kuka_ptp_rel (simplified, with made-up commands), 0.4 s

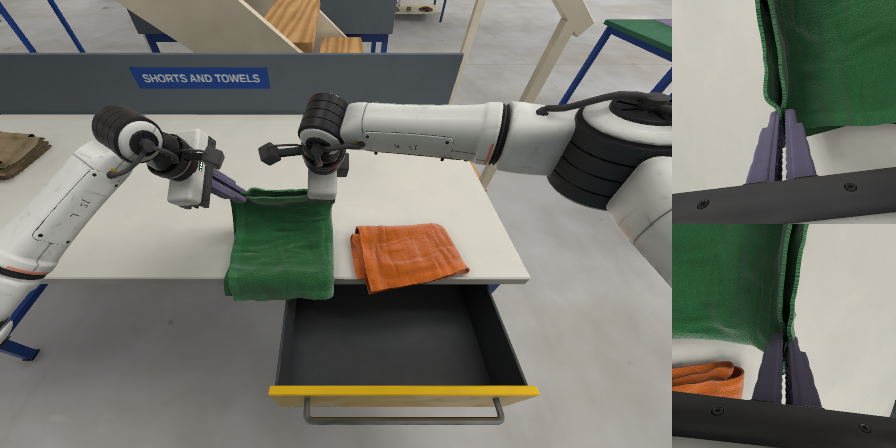R joints 89 7 -98 76 -114 69 -15, 600 35 939, 46 8 -89, 89 0 46, 5. L joints 45 39 -36 98 -128 83 -59, 594 217 935, 46 -23 -86, -88 0 -47, 5. Torso joints 390. Base. Head 0 49. Camera 148 0 1356, 65 0 -76, 0 -100 0

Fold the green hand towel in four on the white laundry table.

R: PTP_REL {A1 -1.23, A2 -3.96, A3 1.63, A4 -13.12, A5 4.65, A6 -1.52, A7 -10.03}
R: GRIP(0.2)
L: PTP_REL {A1 6.05, A2 -5.02, A3 -2.47, A4 -11.66, A5 0.00, A6 0.60, A7 -3.88}
L: GRIP(0.0)
